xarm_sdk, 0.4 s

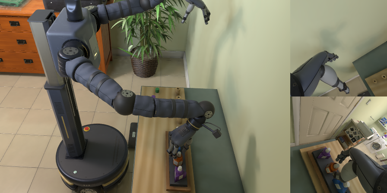R 541 -480 118, 0 0 -100, -87 -49 0, 34, tips 14 22 124, 24 72 126, 7 71 125, -10 41 64, -22 40 58. L 626 76 450, 0 0 -100, -100 0 0, 96, tips 15 12 123, 21 -106 124, 4 -106 125, -13 -107 122, -28 -104 102. Base. Camera 399 -1105 985, -1 75 -66, 100 3 2
right.set_servo_cartesian([541.5, -480.0, 117.6, 180.0, 0.1, -60.5])
right.set_gripper_position(301)
right.move_thumb(14.2, 22.4, 124.5)
right.move_index(23.6, 71.6, 125.8)
right.move_middle(6.9, 71.1, 124.9)
right.move_ring(-9.9, 41.3, 63.6)
right.move_little(-21.7, 39.6, 57.7)
left.set_servo_cartesian([625.5, 75.8, 450.0, 180.0, 0.0, -90.0])
left.set_gripper_position(850)
left.move_thumb(15.1, 12.0, 123.1)
left.move_index(21.1, -105.7, 124.2)
left.move_middle(4.0, -106.2, 125.3)
left.move_ring(-12.5, -106.9, 121.5)
left.move_little(-28.1, -104.4, 102.2)
base.move(0.0, 0.0, 0.0)

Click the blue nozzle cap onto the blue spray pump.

right.set_servo_cartesian([530.5, -423.5, 144.1, 180.1, 0.1, -30.6])
right.set_gripper_position(297)
right.move_thumb(15.3, 22.6, 123.9)
right.move_index(23.5, 71.5, 125.8)
right.move_middle(6.8, 71.1, 124.9)
right.move_ring(-9.9, 40.2, 65.2)
right.move_little(-21.2, 39.2, 58.6)
left.set_servo_cartesian([625.1, 76.0, 450.4, 180.0, 0.0, -90.0])
base.move(0.1, 0.0, 0.0)
